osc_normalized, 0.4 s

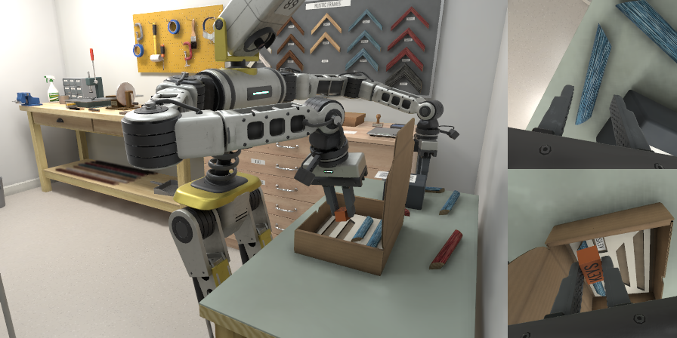R 414 -155 130, 12 31 -94, -99 -2 -14, 23. L 466 425 61, 0 0 -100, 36 -93 0, 44. Base. Camera 646 -806 417, -55 79 -29, 82 57 -1

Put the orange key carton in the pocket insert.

[-0.024, 0.290, -0.205, -0.054, -0.065, 0.095, 0.61, 0.000, 0.000, 0.000, 0.000, 0.000, 0.000, 0.20, 0.000, 0.000, 0.000]
